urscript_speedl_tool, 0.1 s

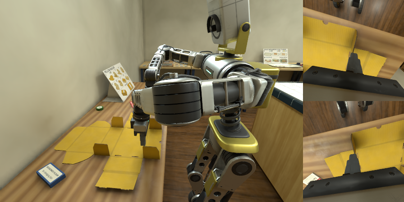R -4 397 764, 0 100 0, -11 0 -99, 0. L -42 419 516, 0 100 0, -10 0 -99, 0. Base. Camera 517, 0 40 92, 100 1 0

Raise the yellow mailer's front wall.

speedl(in_tool([0.000, 0.000, 0.000, 0.00, 0.00, 0.00]), a=5) # right
rq_move(255) # right
speedl(in_tool([-0.010, -0.006, 0.049, 0.00, 0.00, 0.00]), a=5) # left
rq_move(254) # left
set_base([0.000, 0.000, 0.00])
